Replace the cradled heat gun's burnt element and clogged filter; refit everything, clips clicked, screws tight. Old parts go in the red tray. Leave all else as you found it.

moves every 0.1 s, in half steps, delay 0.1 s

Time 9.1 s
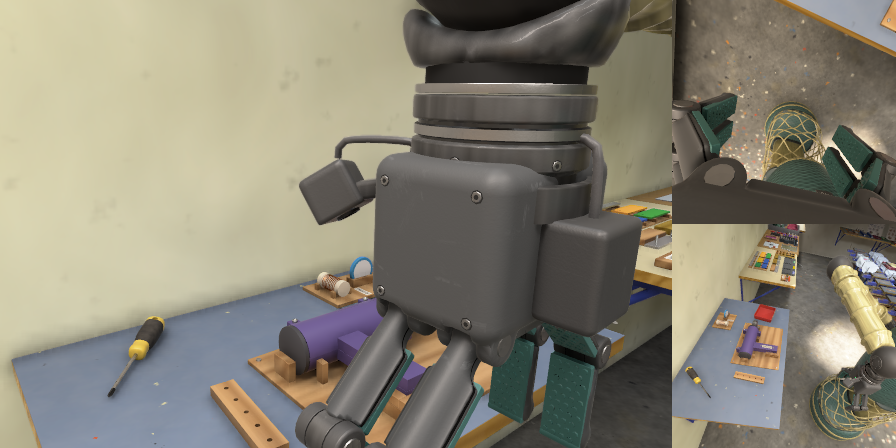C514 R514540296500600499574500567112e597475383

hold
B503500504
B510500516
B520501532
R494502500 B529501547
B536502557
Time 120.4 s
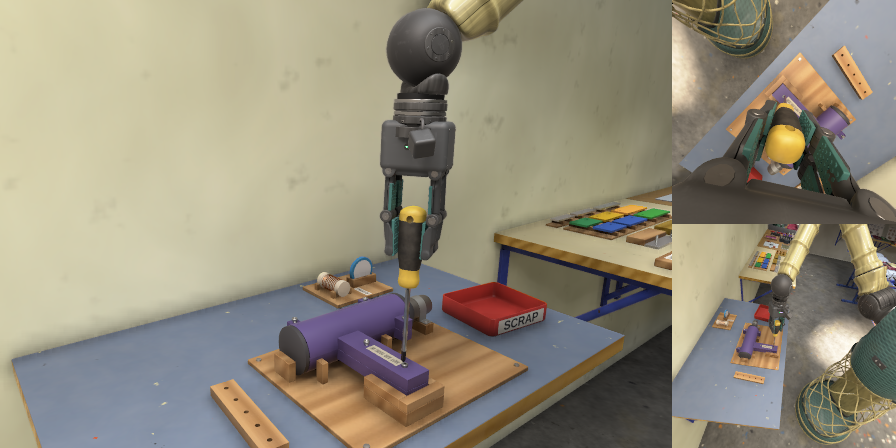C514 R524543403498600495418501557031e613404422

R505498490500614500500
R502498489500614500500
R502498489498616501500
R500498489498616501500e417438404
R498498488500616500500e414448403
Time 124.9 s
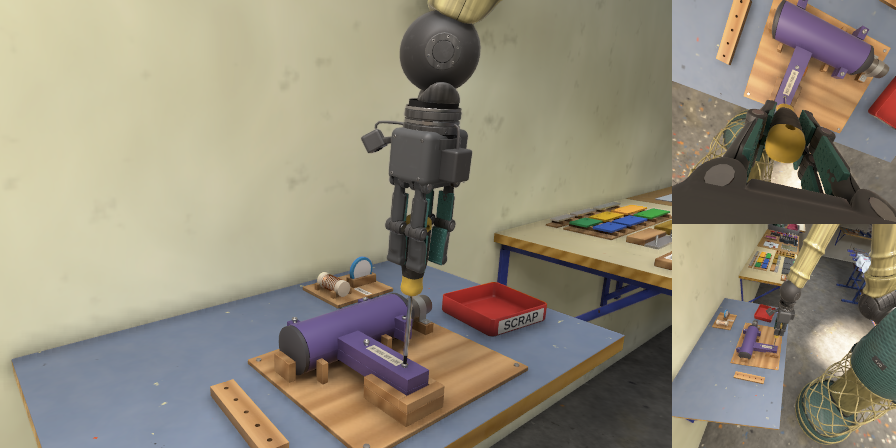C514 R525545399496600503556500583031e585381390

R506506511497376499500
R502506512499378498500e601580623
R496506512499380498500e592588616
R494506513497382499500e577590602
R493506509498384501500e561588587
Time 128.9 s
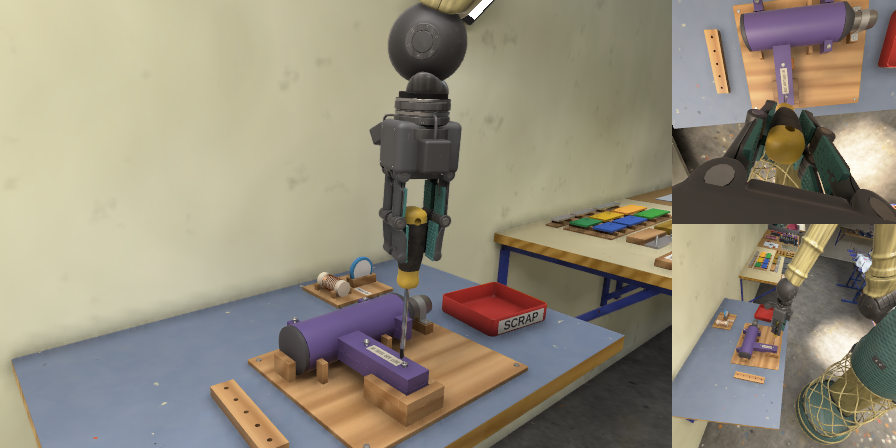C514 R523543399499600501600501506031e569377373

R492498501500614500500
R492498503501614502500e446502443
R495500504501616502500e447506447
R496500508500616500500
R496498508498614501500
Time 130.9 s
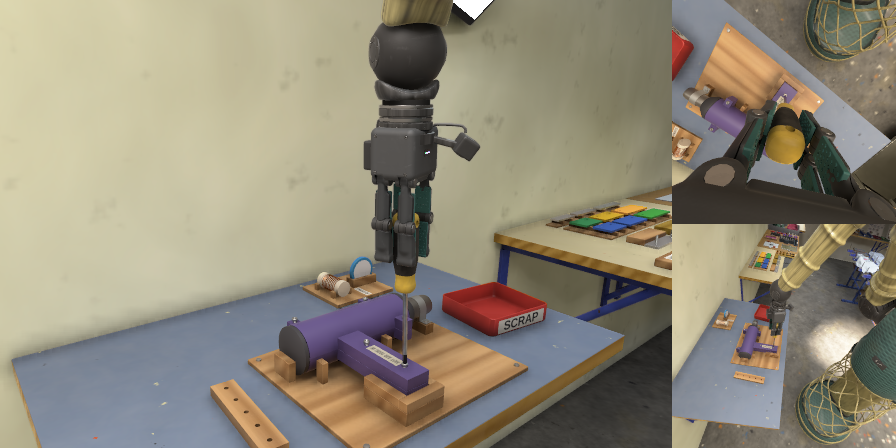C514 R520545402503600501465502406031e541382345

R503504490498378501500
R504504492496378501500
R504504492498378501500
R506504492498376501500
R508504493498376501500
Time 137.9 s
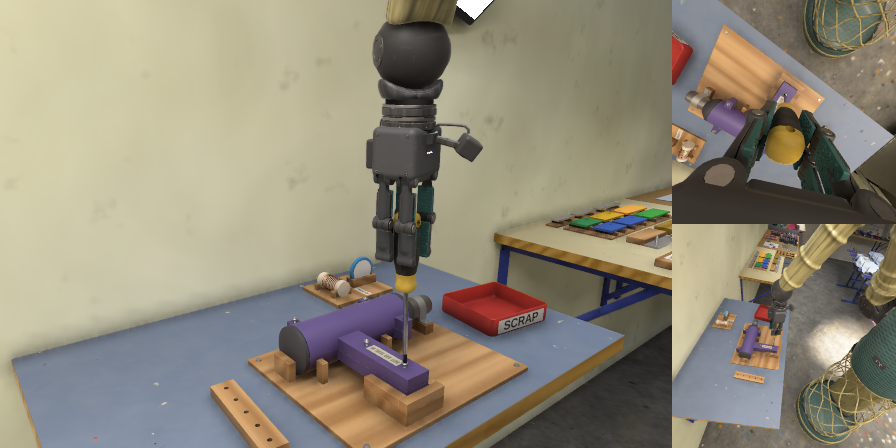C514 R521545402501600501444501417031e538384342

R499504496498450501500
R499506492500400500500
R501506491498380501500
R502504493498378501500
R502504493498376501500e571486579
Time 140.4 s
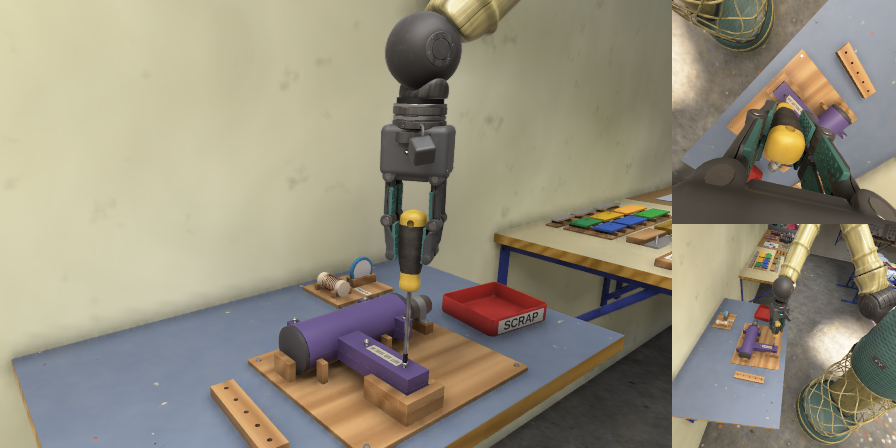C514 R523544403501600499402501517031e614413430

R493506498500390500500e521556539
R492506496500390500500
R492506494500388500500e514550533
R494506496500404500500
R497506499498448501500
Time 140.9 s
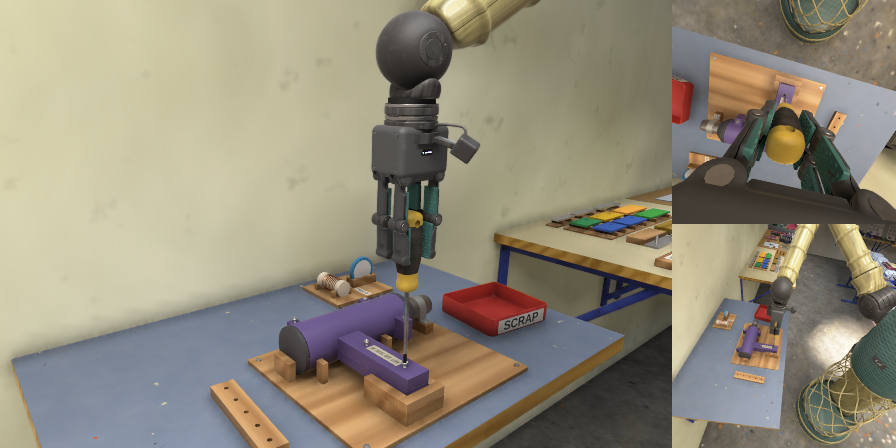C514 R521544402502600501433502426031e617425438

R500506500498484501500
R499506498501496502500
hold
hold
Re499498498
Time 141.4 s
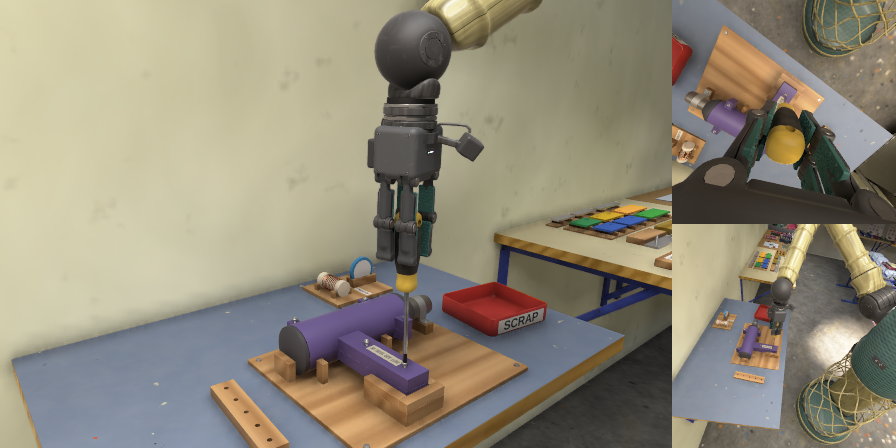C514 R521544402502600501444501417031e617425438

Re488474485
Re477452470
Re469442462
Re466442459
Re464444458
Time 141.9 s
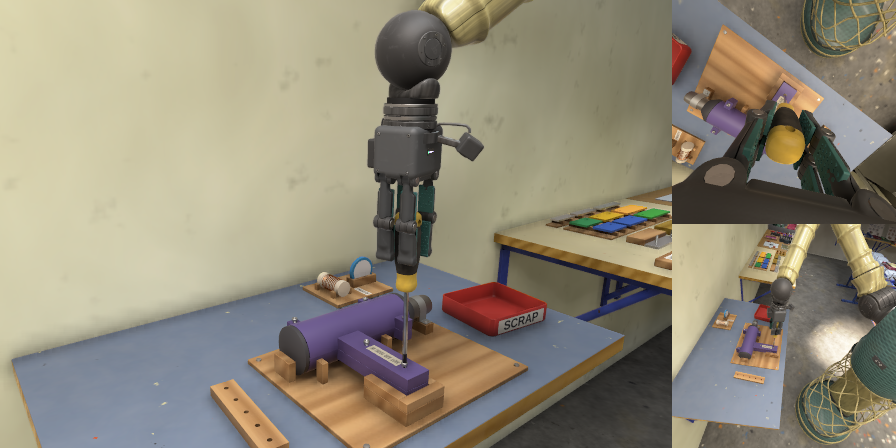C514 R521544402501600500444501417031e612414430

Re463446456
Re463448456
Re460450455
Re458452454
Re458456454
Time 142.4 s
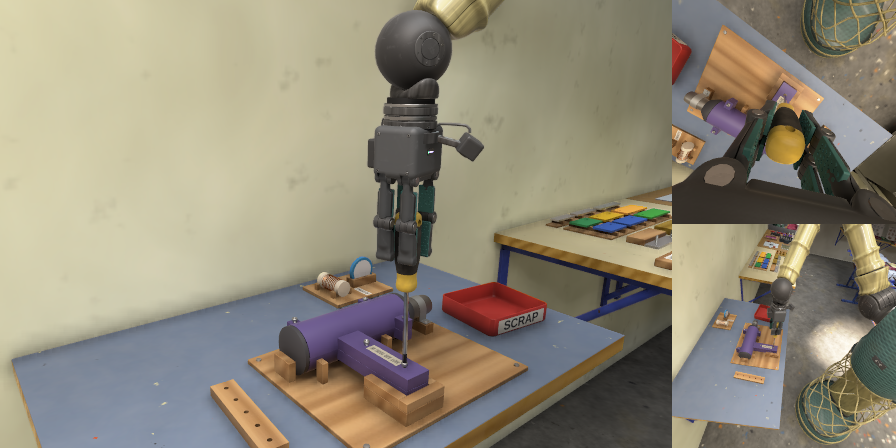C514 R521544402501600500444501417031e603401419

R500504500e458460454
Re458462454
Re458464454
Re458468454
Re458472454
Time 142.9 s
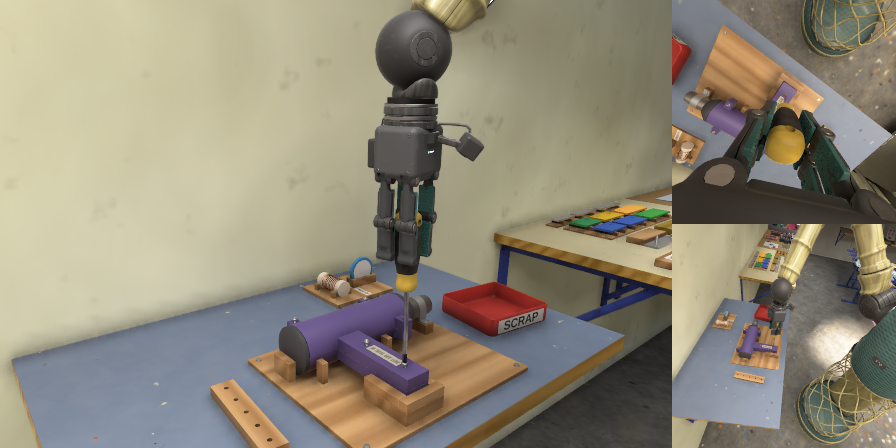C514 R521544402501600500444500417031e594391407

Re458474454
Re459476457
Re459478457
Re460480459
Re462484460
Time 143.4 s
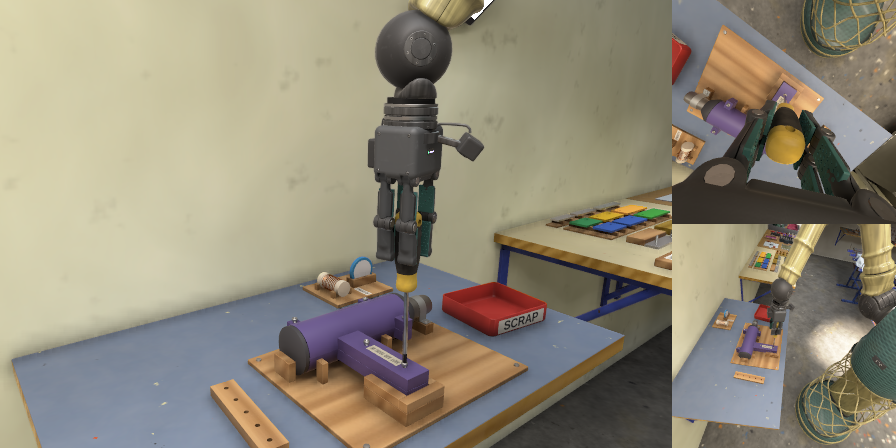C514 R521544402501600500444500417031e585385397

Re462486460
R497498499e473488467
R498488501e497490480
R499472503500520500500e511484477
R503458503500566500500e508472450
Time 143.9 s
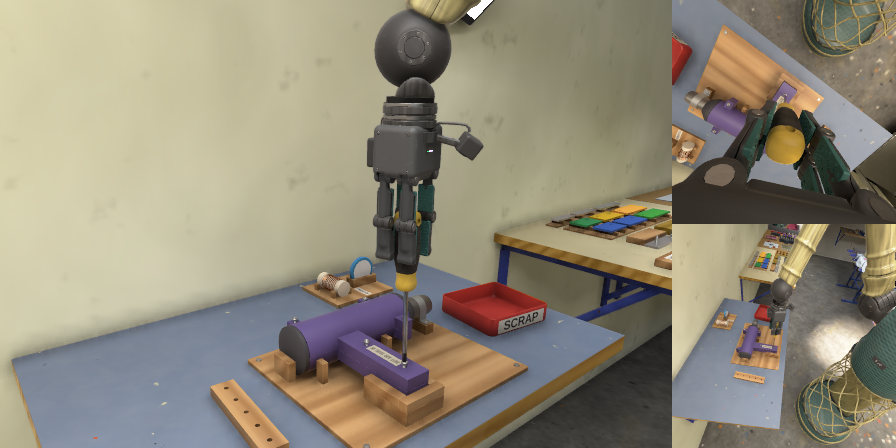C514 R521543403501600500442501418031e582381389

R508454504500602500500e495464425
R508460506500614500500e482466419
R508470510500614500500e470474423
R509482514500614500500e460482431
R511492517498614501500e454490438
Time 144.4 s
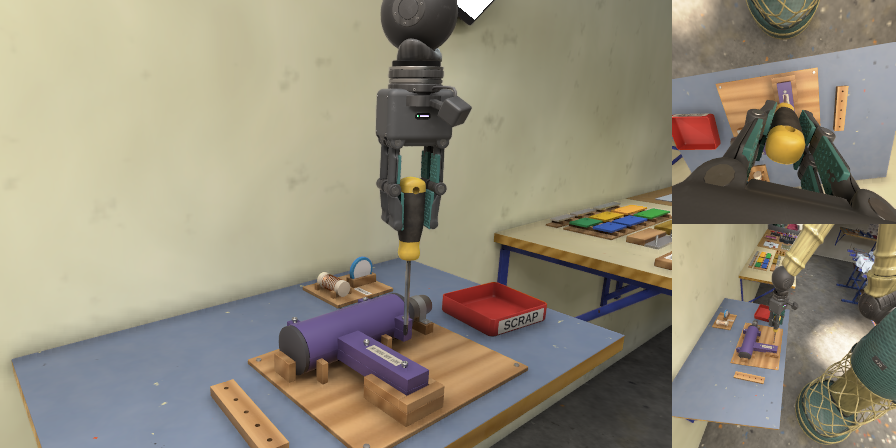C514 R523533405501600499400501499031e577374370

R511496517500614500500
R509498518500614500500
R509498520500614500500
R510500522500614500500e438508452
R508500523500612500500e433514450
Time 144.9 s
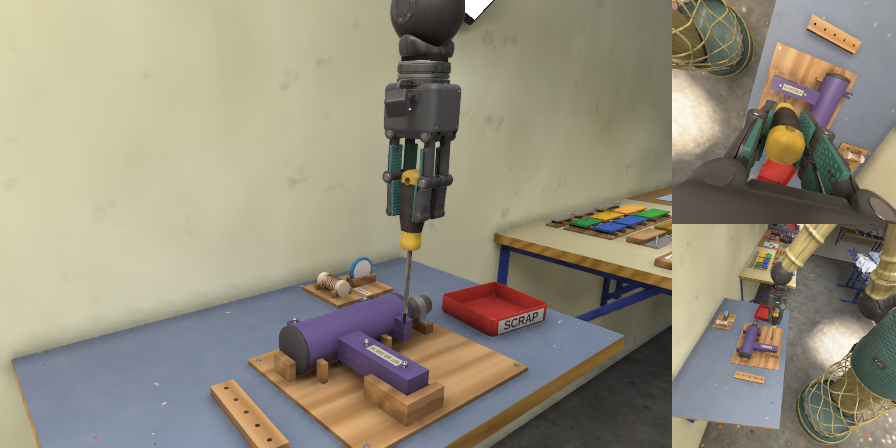C514 R526533410499600498452501588031e562374356

R506500521500614500500e428520447
R504498522501614502500e424524447
R504498524501610502500e420530450
R502500523500600500500e428532460
R499500522500594500500e438532469
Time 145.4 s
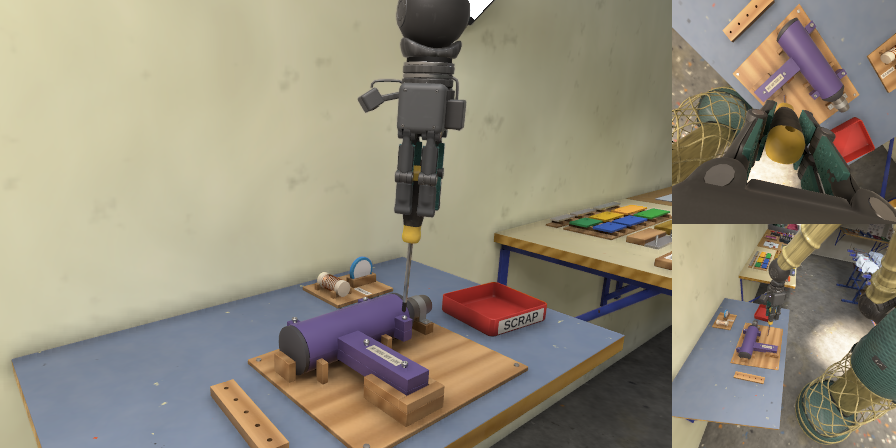C514 R527533416498600500551501586031e543381343

R499498526500600500500e430538466
R499498528500608500500e419550463
R499500526500604500500e419556465
R496500525502594499500e445540482
R498500524502590499500e462530495
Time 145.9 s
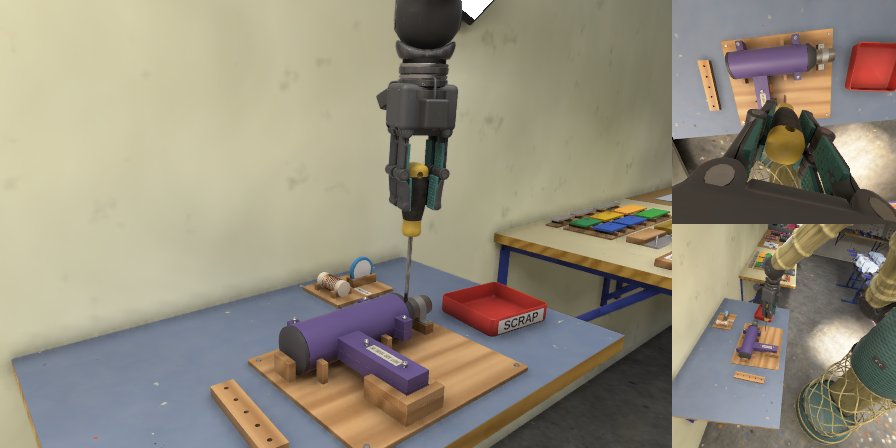C514 R526533424499600501600501509031e525392335

R500500523501588502500e477520508
R498500524501588502500e474524505
R498498524501588502500e464534500
R497498522500588500500e472528506
R497498522500590500500e470532504
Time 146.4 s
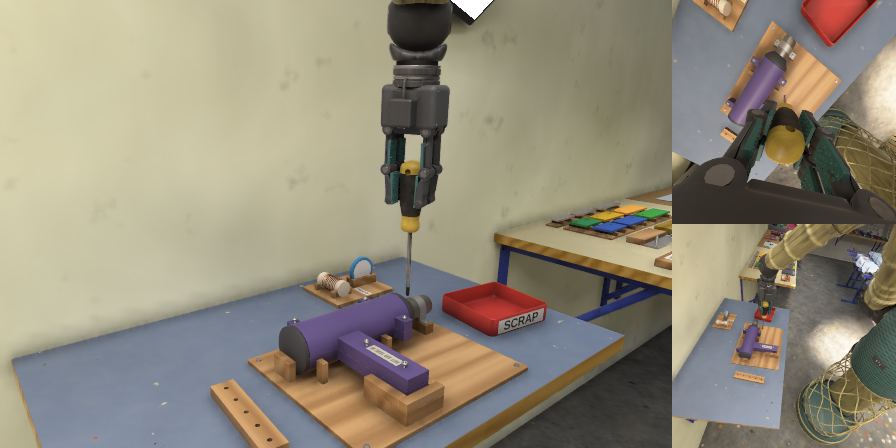C514 R526533430500600502574501433031e517399336

R502500525500600500500e452550496
R501500525501608502500e445560494
R497500522502602499500e470534506
R502500516502594499500e482522509
R505498515501590502500e494510513
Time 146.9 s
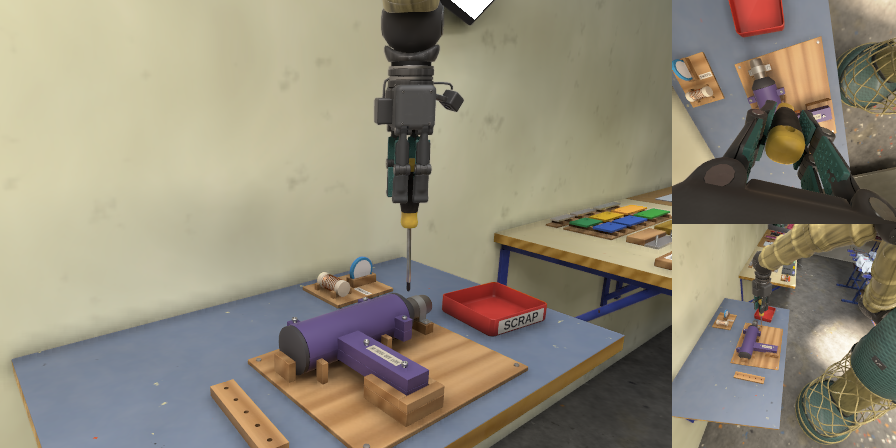C514 R525533437502600501492501400031e507410337

R504498511501588502500e518484526
R503498509500580500500e534466530
R504498505500562500500e525476521
R503500501500540500500e518484515
R499504498500518500500e518484515
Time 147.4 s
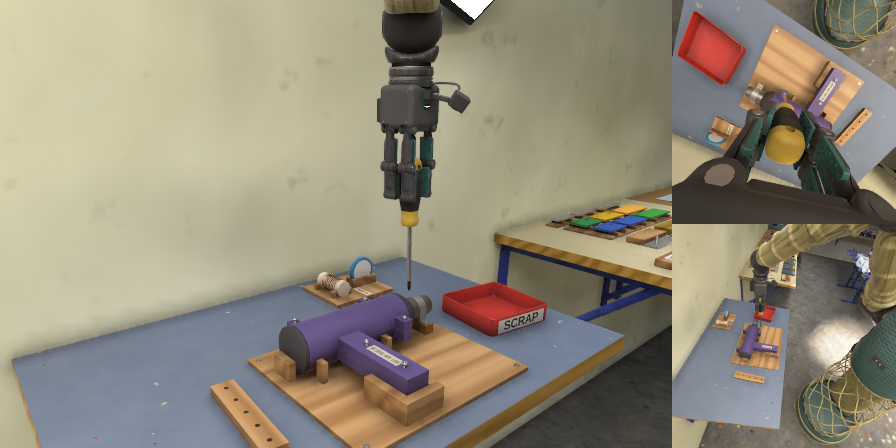C514 R527533439502600499430501429031e512405343

R499508498
R502508499
R500506500
R499506498
R499506498
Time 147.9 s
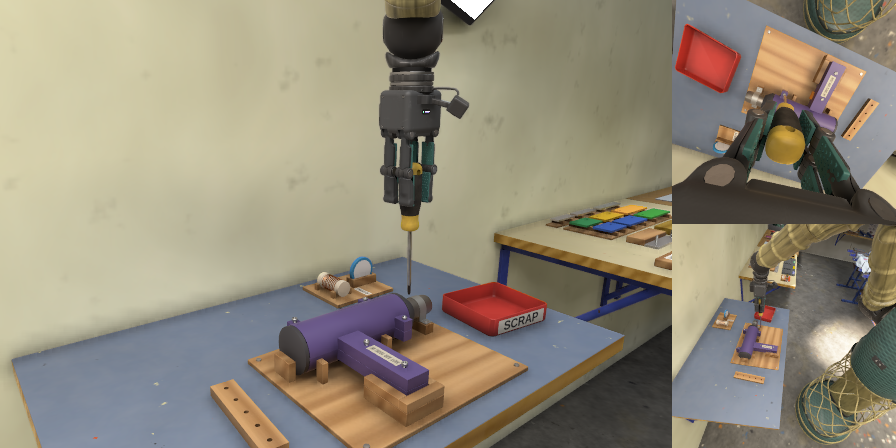C514 R526535439502600499427501432031e513404345

hold
hold
hold
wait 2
R493514509501502502500
R487528517
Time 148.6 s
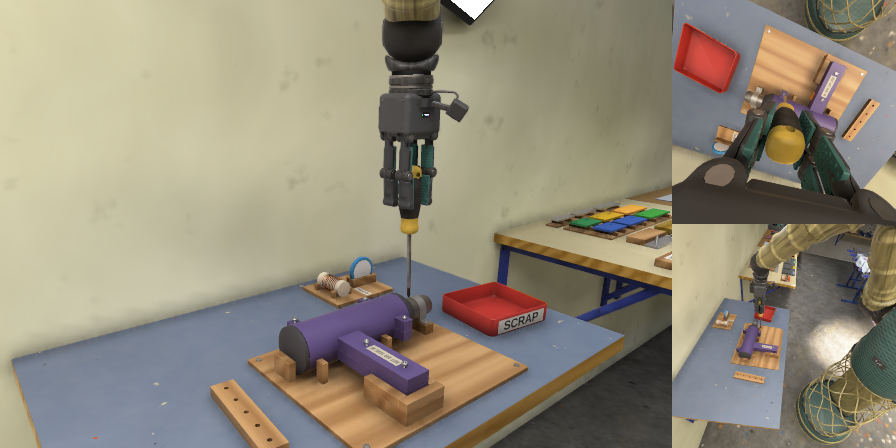C514 R526536439502600499427501432031e513405346

R488534515
R494530506502500499500
R500524500
R501516497
R501514497
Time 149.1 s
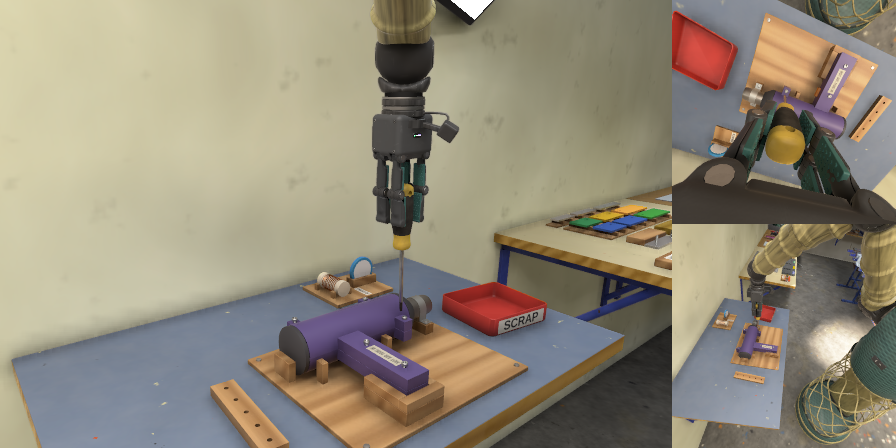C514 R524544442501600500426501433031e511408351

R500512500
R500506500
hold
hold
R499496498
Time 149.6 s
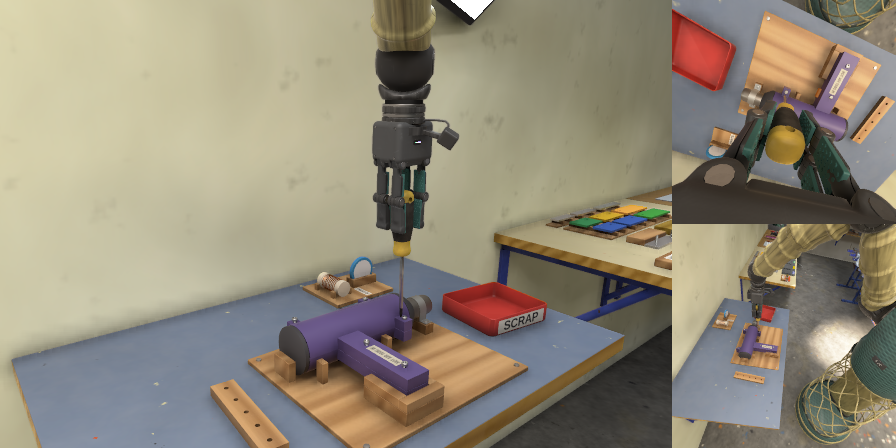C514 R524546442501600500426501433031e511409352

R501490497
R506488492
R510490486
R507496489
R503502497
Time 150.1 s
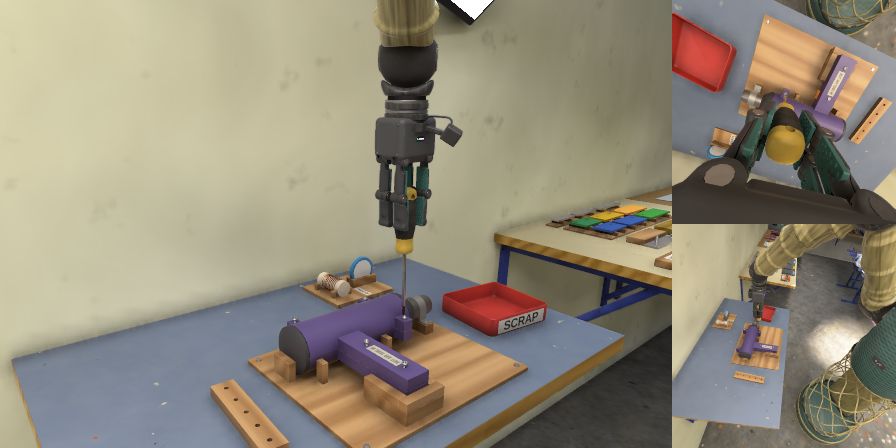C514 R526544440501600500426501433031e512407350

R500506500
R500508500
hold
hold
R497502499499474498500
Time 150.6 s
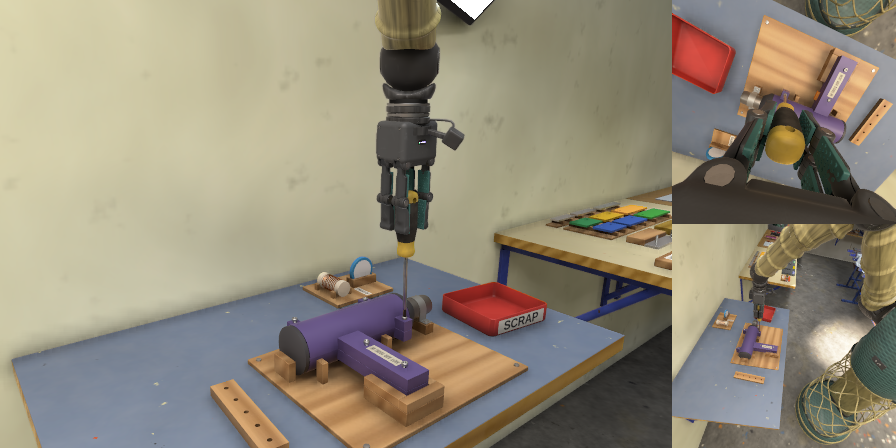C514 R526545440501600500426501433031e511408351

R495502498499450496500
R494504496499440498500
R494506496499436498500
R496506495499414498500
R497506492498392501500
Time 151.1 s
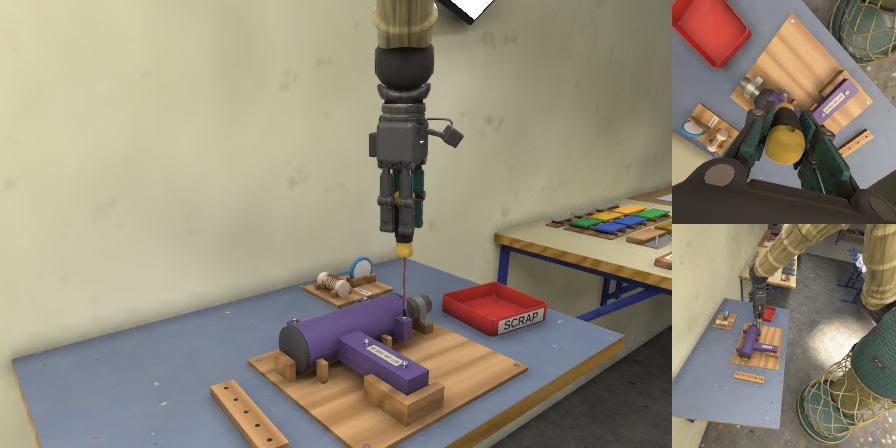C514 R524545439504600501467502406031e519401355

R501504491498382501500
R506504492499380503500
R506504492499378503500
R506504494499378503500
R507504495499378503500
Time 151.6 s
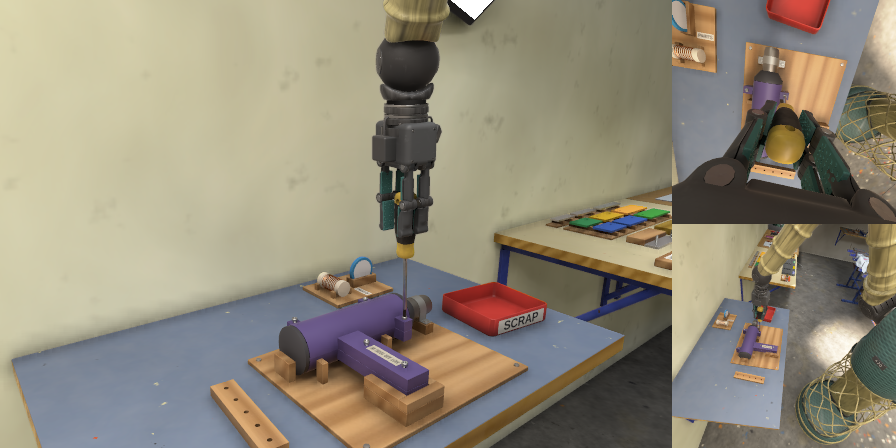C514 R525545436503600503569500427031e541388368

R509504497499378503500
R510504499497378503500
R511504500497378503500
R510504503497380503500
R510504505497380503500
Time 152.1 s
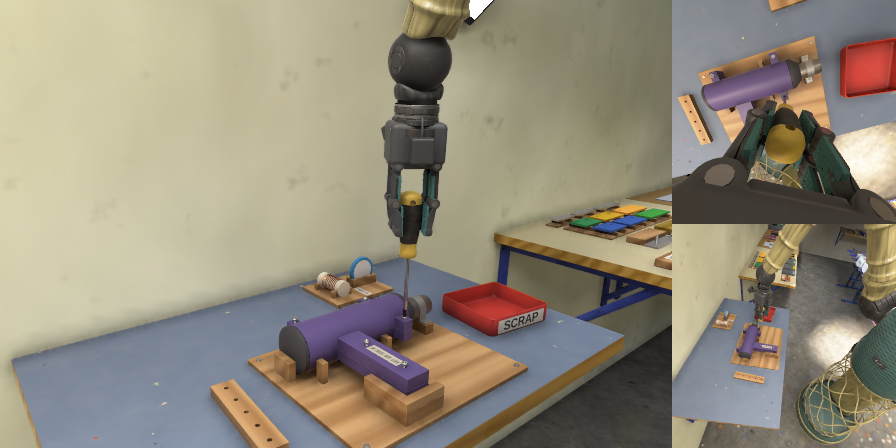C514 R528545436499600504595500531031e565384385

R509506507496378501500
R507506508496378501500
R505506509498378501500
R504506511498378501500
R500506513498378501500e605548586
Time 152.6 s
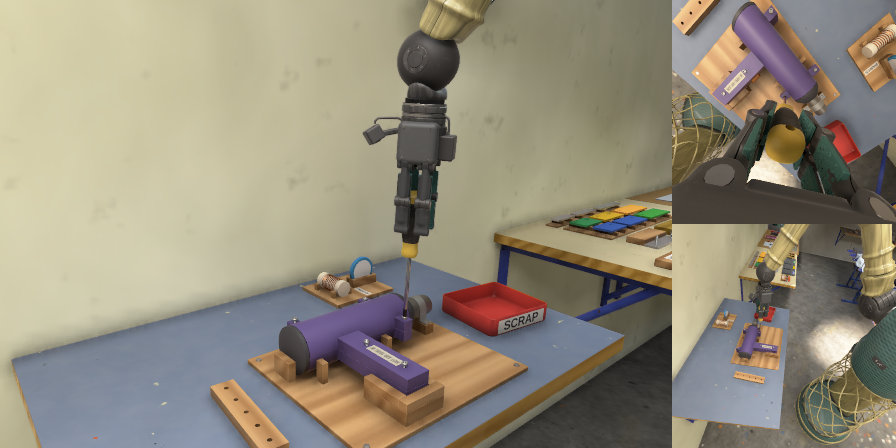C514 R530545438498600500514500599031e590389403

R498506513498380501500e604558584
R495506510498380501500
R492506507499378503500
R491506505499378503500
R491506503499380503500
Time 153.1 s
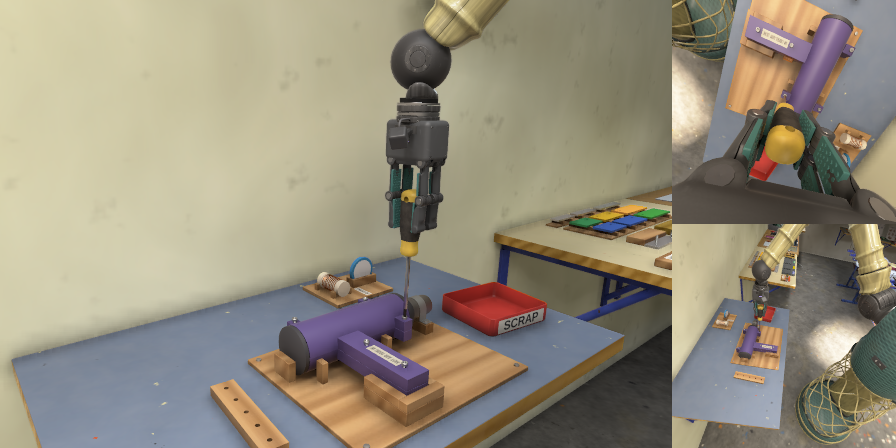C514 R529545441501600497417502555031e612404422

R490506501501380502500e557572558
R489506498501378502500e551572554
R490506495498378501500e543570548
R492506494498388501500e536564540
R495506498498430501500
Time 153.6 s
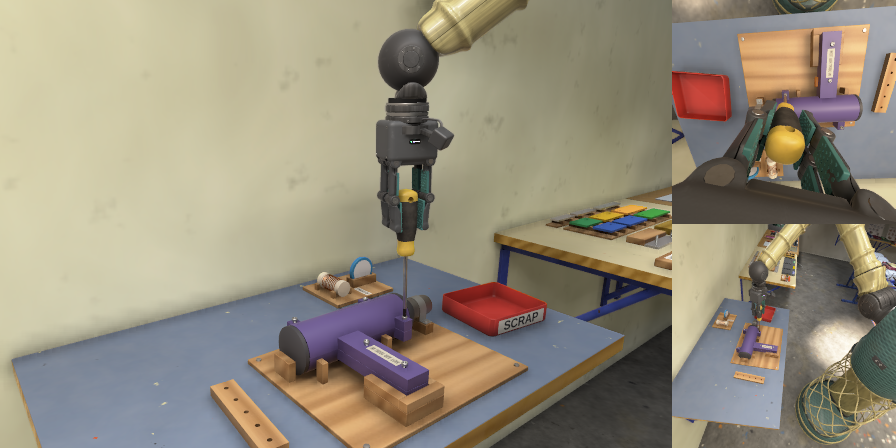C514 R526545441503600499414502449031e623420434

R499506498498474501500
hold
hold
R503496497501500502500
R507486495501508504500
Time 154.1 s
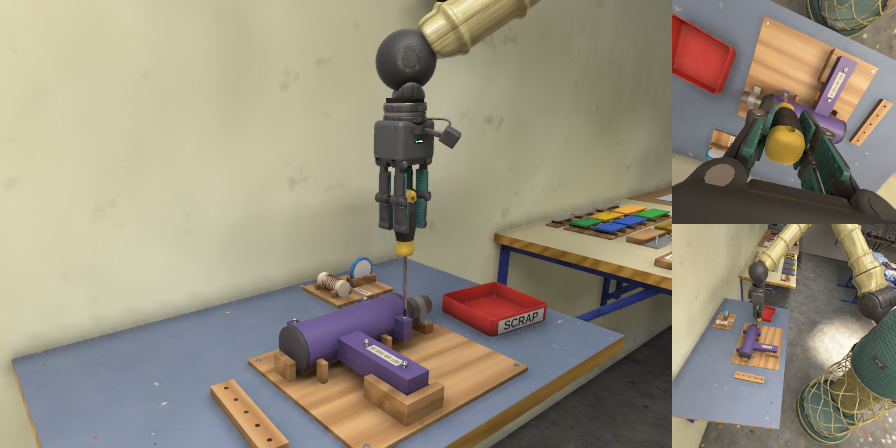C514 R525545440503600499427502432031e625422435

R510484499501550504500e505470479
R508490499501592502500e480450469
R506496498500612500500e461440461
R504498499500614500500
R506498498500614500500
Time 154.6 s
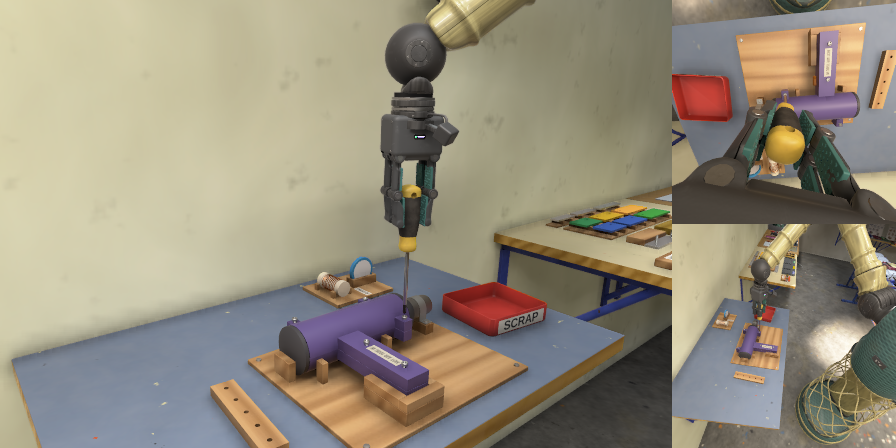C514 R527543440501600499400501492031e620410426

R508498497500616500500e444438450
R507498495500616500500
R504498494498616501500
R504498492498616501500
R504498492500614500500
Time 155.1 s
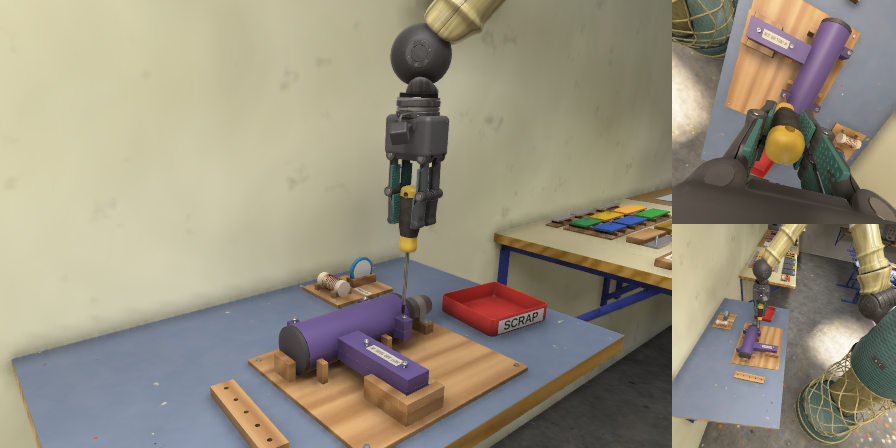C514 R529543440499600498446501584031e602394412

R501496491500616500500
R499498492500616500500
R497498491500616500500
R495498491498614501500
R495498493498614501500e428486447
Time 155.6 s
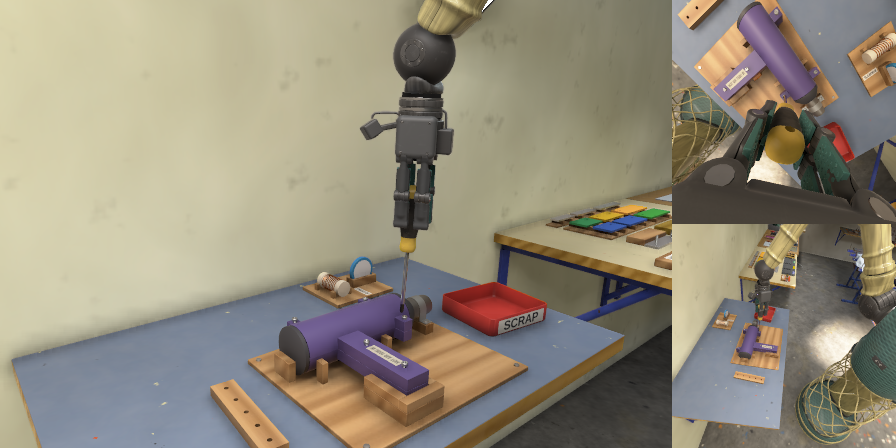C514 R529543438499600500549501587031e580385394

R496498495500614500500e428490447
R494500496500614500500
R490500497500614500500
R491498499500614500500
R491498499501614502500
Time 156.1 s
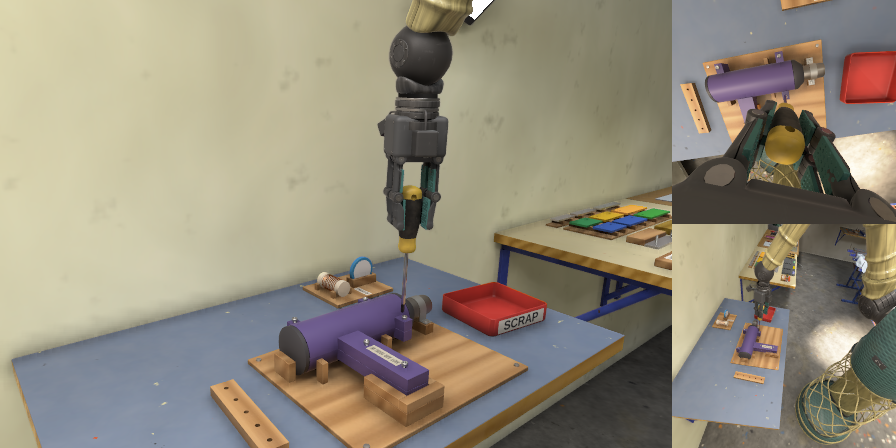C514 R527543437499600501600501498031e559384379

R494498500501616502500
R494498502500616500500
R493498505500614500500
R494500506500614500500
R498500507501616502500
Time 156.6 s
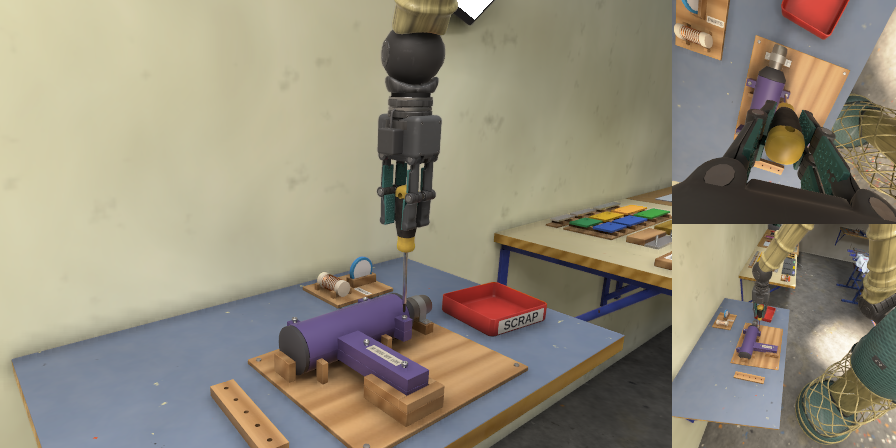C514 R525543438501600501546501411031e535390364

R500500506501616502500
R500498506500614500500
R502498506500612500500
R501500504500594500500
R503500503500570500500
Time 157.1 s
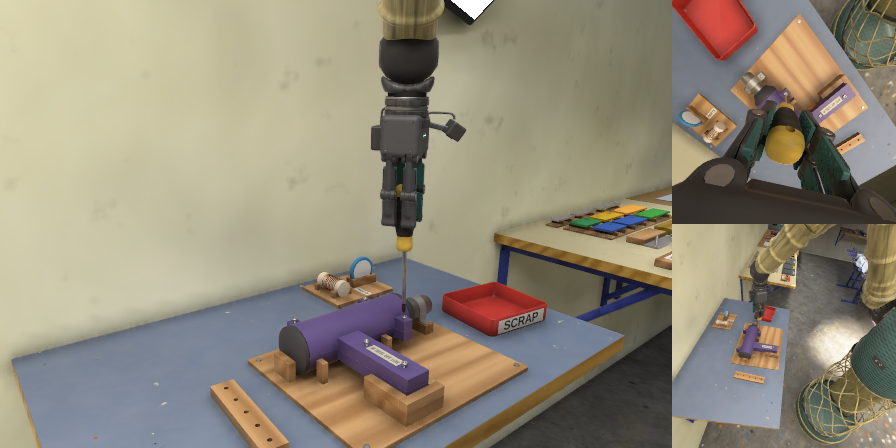C514 R525543440501600500445501416031e515404352

R504504501500540500500
R502508499
R499510498
R500510500
R500510500
